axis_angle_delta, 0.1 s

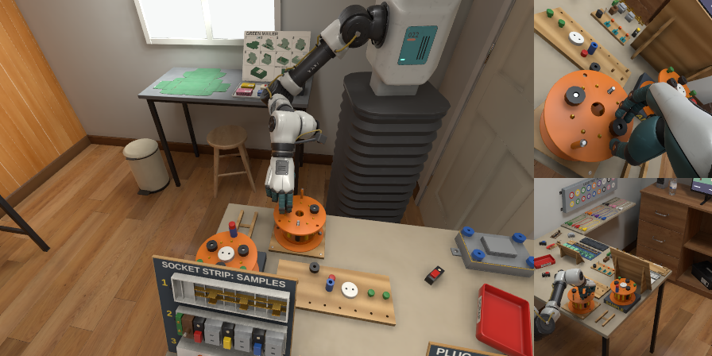R 426 -394 114, -1 -1 -100, 100 -5 -1, 31, tips 14 24 124, 24 69 125, 6 70 125, -10 40 60, -22 40 54. Base. Camera 978 -398 685, -76 -6 -65, -5 100 -4

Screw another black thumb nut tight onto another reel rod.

position: 0.0 0.0 0.1; rotation: 0.05 0.00 1.00 21.1; gripper: 3.2; thumb: 0.0 0.0 0.0; index: 0.0 0.0 0.0; middle: 0.0 0.0 0.0; ring: 0.0 0.0 0.1; little: 0.1 0.0 0.4
base: 0.0 0.0 0.0
